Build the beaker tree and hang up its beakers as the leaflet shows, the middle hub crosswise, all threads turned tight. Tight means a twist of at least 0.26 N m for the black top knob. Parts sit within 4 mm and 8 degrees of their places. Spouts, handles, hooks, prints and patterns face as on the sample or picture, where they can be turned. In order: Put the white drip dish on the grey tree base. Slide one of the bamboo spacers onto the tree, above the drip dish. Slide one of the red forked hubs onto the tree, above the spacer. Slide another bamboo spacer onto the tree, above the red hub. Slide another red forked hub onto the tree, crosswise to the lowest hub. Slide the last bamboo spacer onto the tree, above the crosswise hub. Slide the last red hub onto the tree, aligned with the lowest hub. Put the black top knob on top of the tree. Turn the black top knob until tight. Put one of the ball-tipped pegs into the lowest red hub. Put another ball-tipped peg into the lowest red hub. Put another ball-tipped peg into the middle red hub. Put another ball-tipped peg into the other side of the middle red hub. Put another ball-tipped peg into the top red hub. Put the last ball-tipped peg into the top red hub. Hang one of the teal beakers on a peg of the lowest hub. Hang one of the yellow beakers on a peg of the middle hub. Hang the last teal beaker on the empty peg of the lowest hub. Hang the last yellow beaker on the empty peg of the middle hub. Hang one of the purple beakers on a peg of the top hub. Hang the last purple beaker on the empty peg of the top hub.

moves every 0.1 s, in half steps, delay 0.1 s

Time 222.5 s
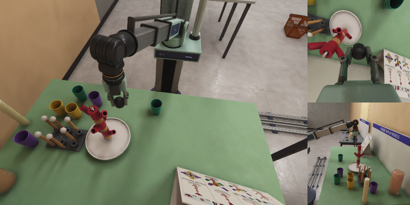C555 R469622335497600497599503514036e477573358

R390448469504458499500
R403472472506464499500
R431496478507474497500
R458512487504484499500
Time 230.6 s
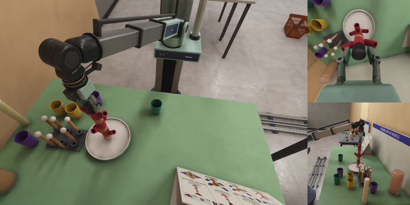C555 R444620329500600501595500468048e455572349

R500500500500348498500
R500500500500350498500
R500500500500350498500
R500500500500348498500
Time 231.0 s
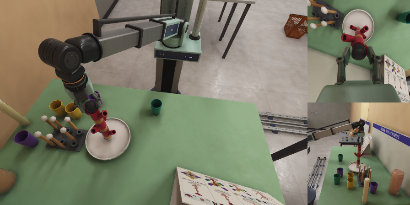C555 R444620329500600501587499548048e454572348

R500500500500348498500
R500500500500348498500
R500500500500348498500
R500500500498348498500
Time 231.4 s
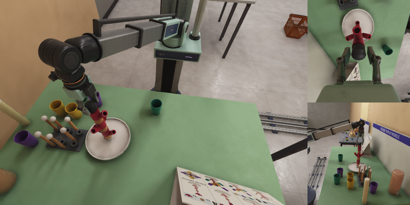C555 R444620329500600502523498597048e455572348

R500500500498348498500
R500500500500350498500
R500500500500374500500
R500500498500418500500
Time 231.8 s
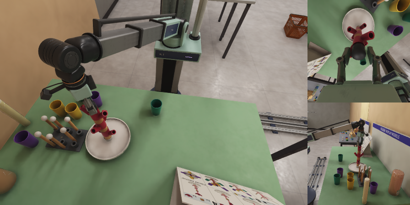C555 R444620329500600501444499583048e454572349

hold
hold
R500500500500496500486
hold
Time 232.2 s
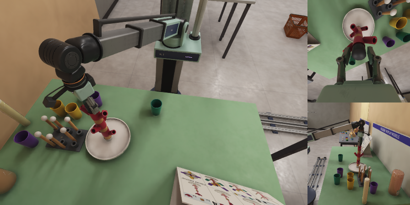C555 R444620328500600501425499566048e455572348

hold
hold
hold
hold
R500500500500524500500
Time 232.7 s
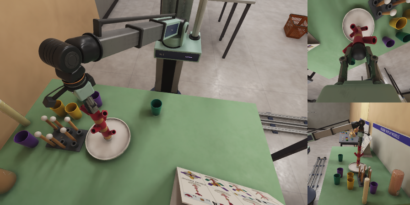C555 R444620328500600501424499565036e455572348

R500500500500568500500
R500500500500610500500
R500500500500636502500
R500500500500646502500
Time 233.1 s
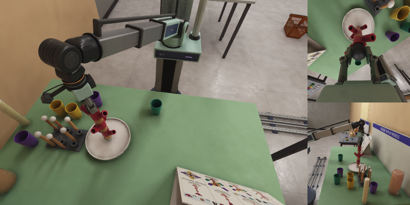C555 R444620328500600501445499584036e455572348

R500500500500650502500
R500500500500652502500
R500500500500652502500
R500500500500652502500
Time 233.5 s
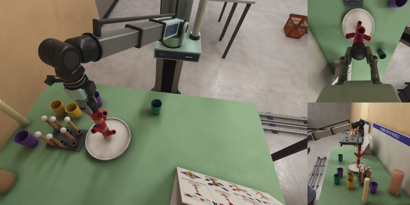C555 R443620328500600501523499597036e454572349

R500500500500652502500
R500500500502652502500
R500500500502652502500
R500500500502652502500
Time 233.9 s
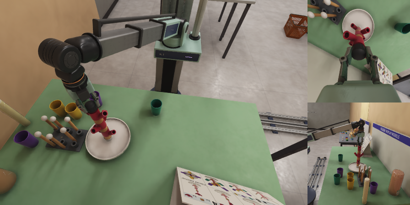C555 R444620329500600501582499557036e454572349

R500500498499652504500
R500500498499652504500
R500500500499652504500
R500500500499652504500
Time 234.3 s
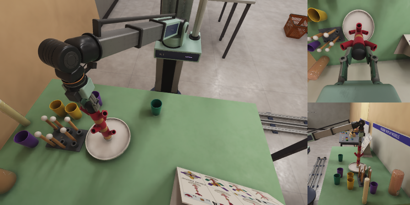C555 R444620329500600501595500467036e454572349

R500500500502652502500
R500500500502652502500
R500500500502652502500
R500500500502650502500
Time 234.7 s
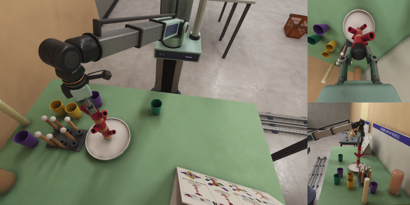C555 R444620328501600501539500408036e454572349

R500500500502650502500
R500500500502652502500
R500500500502652502500
R500500500502652502500
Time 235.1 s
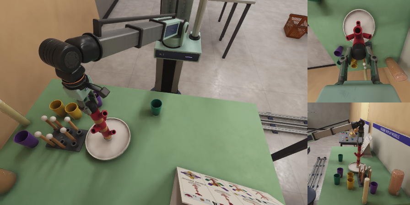C555 R444620328500600500459501409036e454572349

R500500500502652502500
R500500500502652502500
R500500500500652502500
R500500500500626502500
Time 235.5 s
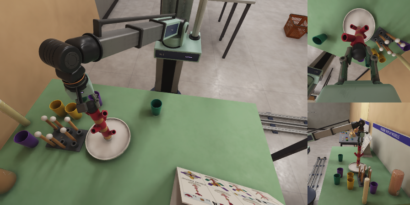C555 R444620328500600501405500469036e455572349

R500500500500582502500
hold
hold
hold
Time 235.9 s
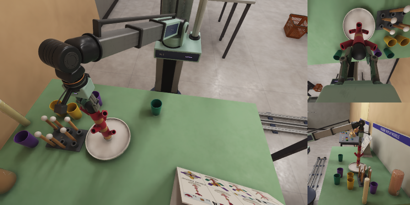C555 R444620328500600501403500523036e454572349

hold
hold
R500500500500500502512
hold
hold
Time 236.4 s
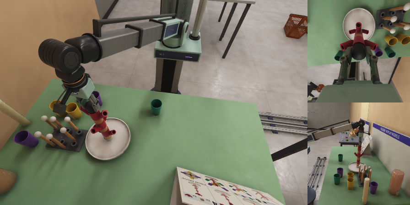C555 R444620328500600501403500525036e454572349

hold
R500500500500476500500
R500500500500432498500
R500500500500390498500
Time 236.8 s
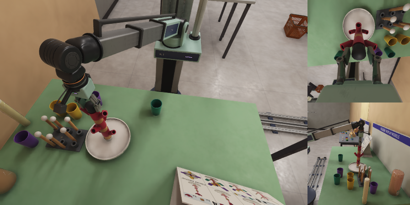C555 R444620328500600501403500523048e455572349

R500500500500364498500
R500500500500354498500
R500500500500350498500
R500500500500350500500
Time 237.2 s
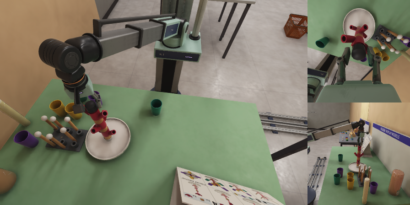C555 R444620328500600501405500469048e454572349

R500500500500350500500
R500500500500348498500
R500500500500348498500
R500500500500348498500
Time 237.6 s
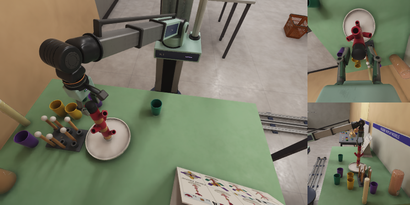C555 R444620328500600501468501405048e455572349

R500500500500350498500
R500500500500350498500
R500500500500348498500
R500500500500348498500
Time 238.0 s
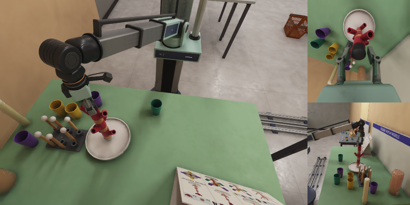C555 R444620328500600501549501413048e455572349

R500500500500348498500
R500500500500348498500
R500500500500348498500
R500500500500350498500
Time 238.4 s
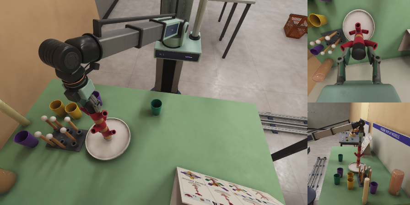C555 R444620328500600501597500478048e454572348

R500500500500350498500
R500500500500350498500
R500500500500348498500
R500500500500348498500
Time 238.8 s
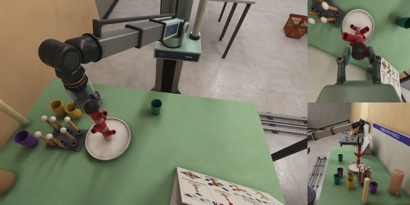C555 R444620328500600502582499557048e454572348

R500500500498348498500
R500500500498348498500
R500500500498348498500
R500500500500348500500
